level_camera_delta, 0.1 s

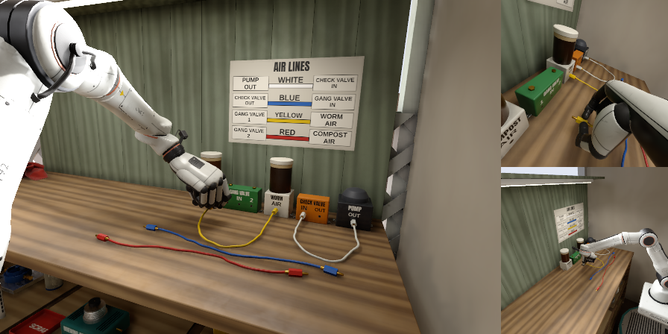R -111 287 786, 9 96 26, 94 0 -33, 0, tips 24 51 155, 26 78 158, 9 64 88, -15 62 78, -32 60 71. Base. Camera 329, 1 19 98, 100 -4 0

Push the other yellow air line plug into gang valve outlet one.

R502502505500500500501t503512495i502488493m500500500r500500500l501500500 B500500500
